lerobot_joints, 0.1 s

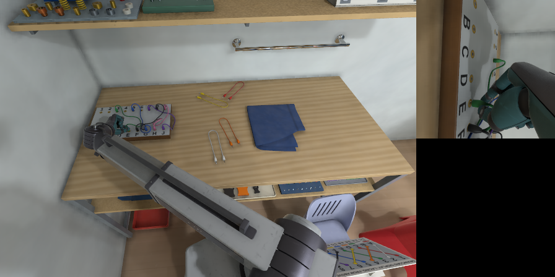R joints -51 82 220 -54 -59 20, 652 502 888, 41 -56 -72, 81 58 1, 0, tips 13 46 121, 16 64 122, 7 38 78, -8 28 64, -17 31 56. Torso joints 635. Base. Head -5 53. Camera 26 166 1606, 60 -5 -80, -8 -100 0
{"j1.pos": -50.9, "j2.pos": 82.3, "j3.pos": 220.1, "j4.pos": -54.0, "j5.pos": -59.1, "j6.pos": 19.7, "grip.pos": 0, "thumb_x.pos": 13.4, "thumb_y.pos": 46.4, "thumb_z.pos": 120.7, "index_x.pos": 16.0, "index_y.pos": 64.1, "index_z.pos": 122.5, "middle_x.pos": 6.6, "middle_y.pos": 38.3, "middle_z.pos": 77.8, "ring_x.pos": -7.9, "ring_y.pos": 28.5, "ring_z.pos": 64.0, "little_x.pos": -17.1, "little_y.pos": 31.3, "little_z.pos": 55.9, "t1.pos": 634.6, "forward.pos": 0.0, "left.pos": 0.0, "turn_left.pos": 0.0, "pan.pos": -4.6, "tilt.pos": 53.2}

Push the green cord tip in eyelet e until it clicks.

{"j1.pos": -50.6, "j2.pos": 82.0, "j3.pos": 220.2, "j4.pos": -53.4, "j5.pos": -59.1, "j6.pos": 19.4, "grip.pos": 0, "thumb_x.pos": 19.4, "thumb_y.pos": 70.2, "thumb_z.pos": 107.3, "index_x.pos": 20.1, "index_y.pos": 37.3, "index_z.pos": 113.2, "middle_x.pos": 7.0, "middle_y.pos": 37.3, "middle_z.pos": 76.0, "ring_x.pos": -8.1, "ring_y.pos": 28.4, "ring_z.pos": 63.6, "little_x.pos": -16.7, "little_y.pos": 31.4, "little_z.pos": 56.6, "t1.pos": 634.1, "forward.pos": 0.0, "left.pos": -0.2, "turn_left.pos": 0.0, "pan.pos": -4.7, "tilt.pos": 53.2}
